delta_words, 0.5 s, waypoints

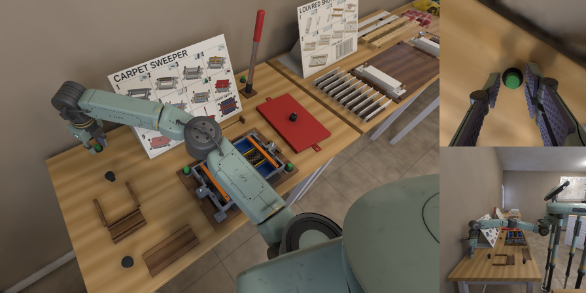R -425 666 465, -17 98 8, 42 0 91, 32. Base. Camera 694, 2 82 57, 100 -2 0

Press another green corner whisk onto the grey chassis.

R right 0 ccw 1 close 32 B500500500
